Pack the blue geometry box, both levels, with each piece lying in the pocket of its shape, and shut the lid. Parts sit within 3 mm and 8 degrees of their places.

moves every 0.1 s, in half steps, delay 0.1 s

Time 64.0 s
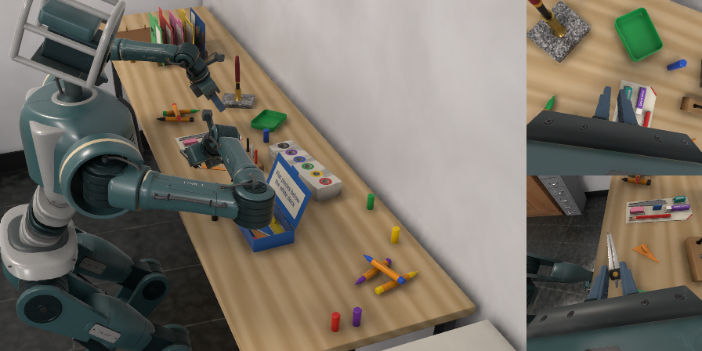C532 R454733636460569561582497557020e494693529 L467735721542589518538500408014e370687724

R477562492
R490564497
R498550499
R500532500
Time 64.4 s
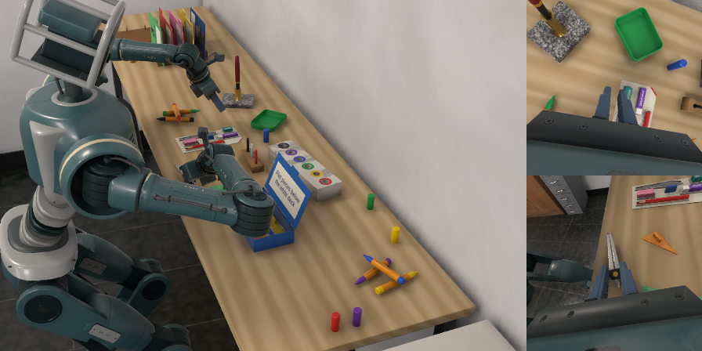C532 R450746635458568560582500557020e493699529 L467735721542589518538500408014e370687724

R500516500
hold
hold
hold
R500500500500500500510
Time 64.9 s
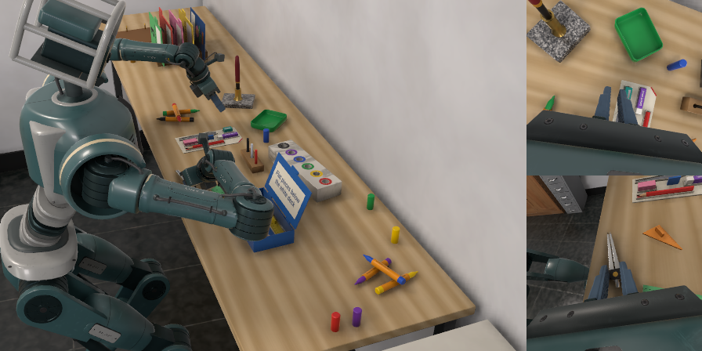C532 R450749635458568560582500557020e493701529 L467735721542589518538500408014e370687724

R500500500500500500507
hold
hold
R500486500
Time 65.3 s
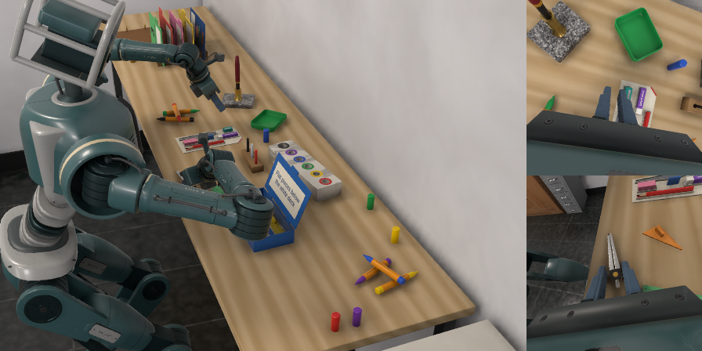C532 R450749635458568560582500557027e493701529 L467735721542589518538500408014e370687724

R500464500
R505444505497498497494
R509432519490494493500
R519446543480488484500
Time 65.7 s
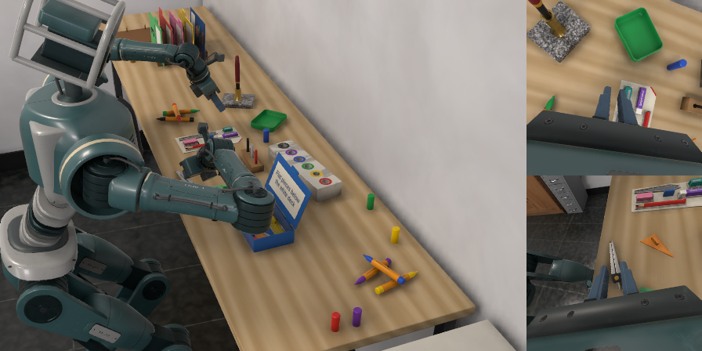C532 R450740636459570558581500558021e493697530 L467735721542589518538500408014e370687724

R533480567468480474500
R540502580461476468500
R540508580464478465500
R534506565473482470500
